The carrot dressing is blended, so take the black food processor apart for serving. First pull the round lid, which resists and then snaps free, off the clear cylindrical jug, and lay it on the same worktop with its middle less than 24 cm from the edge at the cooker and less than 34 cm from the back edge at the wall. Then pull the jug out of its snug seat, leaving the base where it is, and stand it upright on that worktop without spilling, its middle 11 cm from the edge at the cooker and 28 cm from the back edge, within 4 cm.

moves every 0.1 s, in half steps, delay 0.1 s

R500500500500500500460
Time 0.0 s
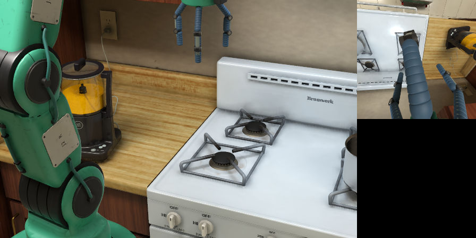C527 R512631598500600506407502463128e443528490

R497500502502496499460
R491502504502492496460
R479502509504482492500
R467504515506472487460
R454504521509460482460
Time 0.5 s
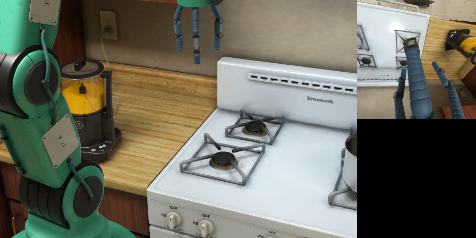C527 R509632599503600509411507455089e441528488

R441506527513448477460
R431510534515438473460
R425512536517434472460
R422510535517432472464
R422508535517432472500
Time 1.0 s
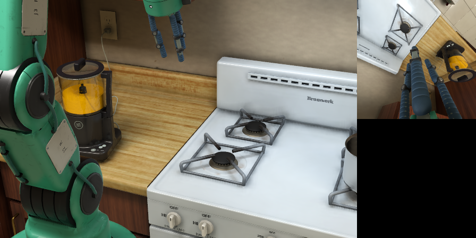C527 R492634608518595525449531420048e435529476

R422510538517430472500
R420510539517430472500
R421510536516430470500
R419510537512432468500
R419510537507434467500
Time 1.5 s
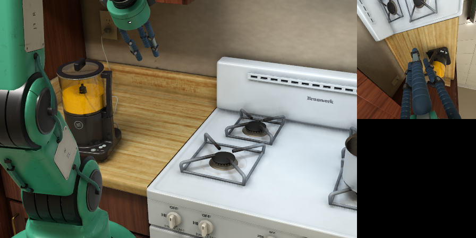C527 R472637617520585549514547413040e433531464

R420512535503434464500
R420512535500436461500
R420512535497438459500
R419512537494438456500
R421514536493438454500
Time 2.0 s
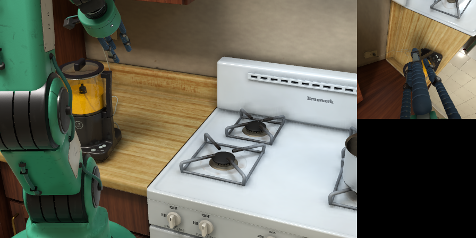C527 R451640626518578560573530438040e436532464

R421512533492440452500
R420510535492440452500
R422512535492442455500
R427512532493444457500
R437510528494452463500
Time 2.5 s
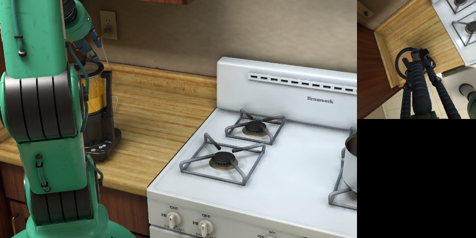C527 R431643636519575563598488485040e438532475

R448508523494460470500
R463506517496470479500
R476502511498480487500
R486500504500490493500
R494500502
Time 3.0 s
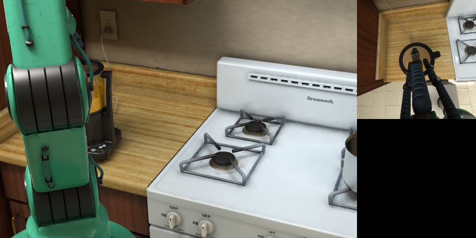C527 R420644640517574566593466513040e437531482

hold
hold
R500510507
R500522514500498500500
R503532519
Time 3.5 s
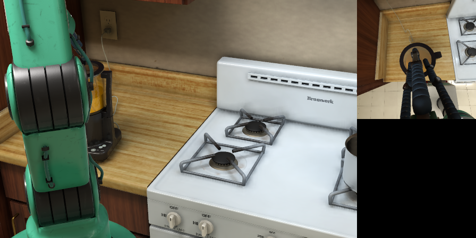C527 R420646641517573566593466514040e436532483

R503534519
R503526515
R502520511
R502508503
hold
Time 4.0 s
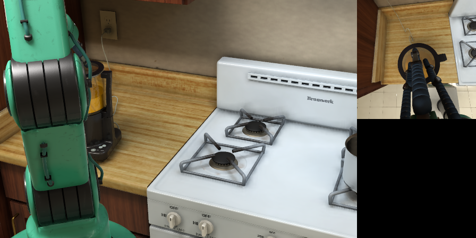C527 R420653645517573566593466515040e435533490

hold
R500498500501500502460
hold
hold
hold
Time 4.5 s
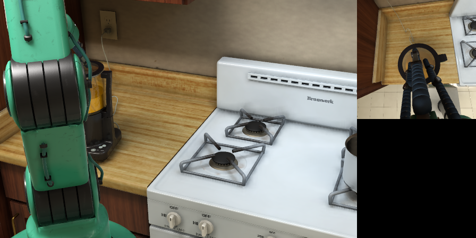C527 R420653645516573566593466515040e435534490

hold
R500500500
hold
R500496500
R500488500
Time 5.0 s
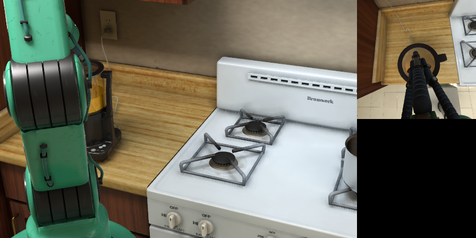C527 R420653645516573566593466514021e435534490

R500474500
R500464500
R500462500
R500466500
R500476500
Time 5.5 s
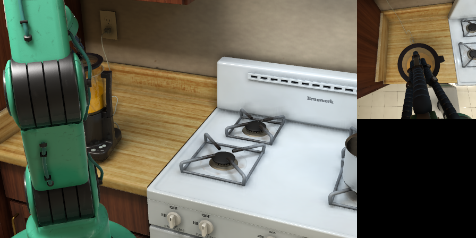C527 R420646645516573566593466515021e435532487

hold
hold
hold
R511498505
R523500513
R544500526
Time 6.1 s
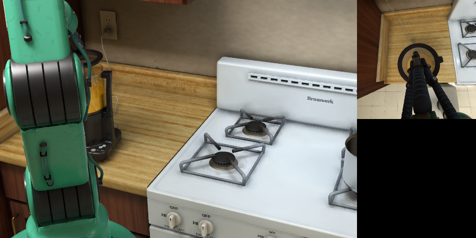C527 R421644646516573566593466515021e436531487

R563500537
R583500548
R593498553
R596504554
R594514555
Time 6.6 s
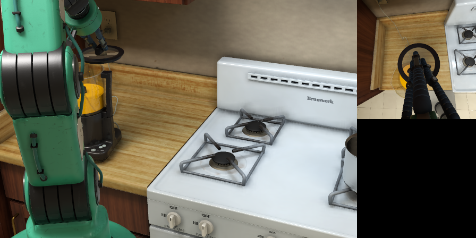C527 R438644656515574566593467515021e436530495

R587530555
R580544555
R573558552
R571568551
R568572551
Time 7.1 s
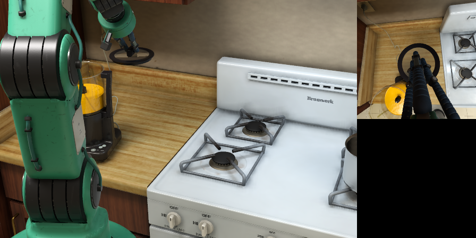C527 R460653670516574566593467515021e440532513

R566574552
R560576554500502500500
R552578556
R546580561
R538582564
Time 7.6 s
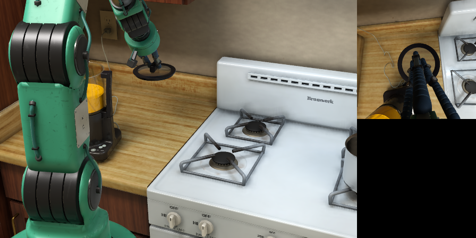C527 R476673684516574565593467514021e447540537

R533586564502500499500
R531586564
R531584564
R530584566
R529584565
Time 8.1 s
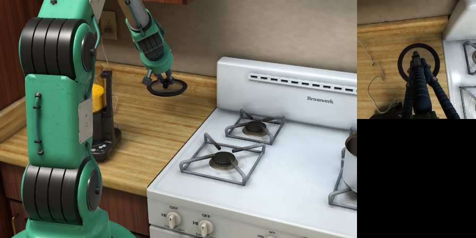C527 R486695701517574565593467514021e453558558

R527582559
R525572548
R520564537
R514550524
R507534514
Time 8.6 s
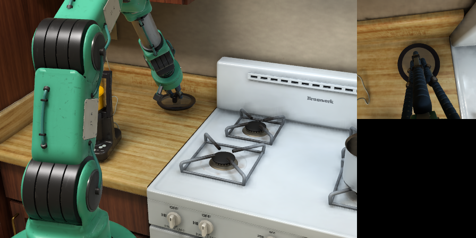C527 R493716715516574565593467514021e459576574

R503518505
R501508502500500500516
R499504498
R497504499
hold
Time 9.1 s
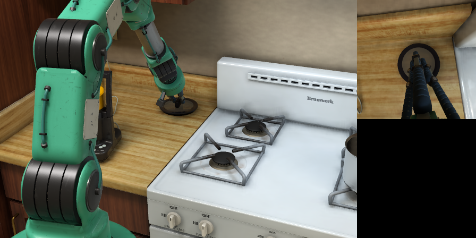C527 R494721717517573566593466514021e460582575

hold
hold
hold
hold
R498492494503500501500
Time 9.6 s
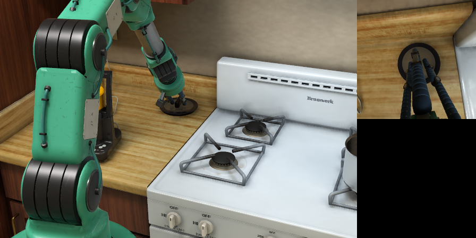C527 R494721717517574566593466514037e459582576

R494484484506500498500
R492468470509496499500
R487460456509492503506
R488462450510488508500
R485466445508486512500
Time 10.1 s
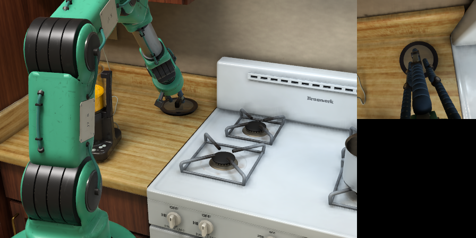C527 R492716711515570570593466515037e458579567

R482468440506482516500e523434477
R476466432503476519500
R473464420503470522500
R472462418501468526500
R469460415498468526500
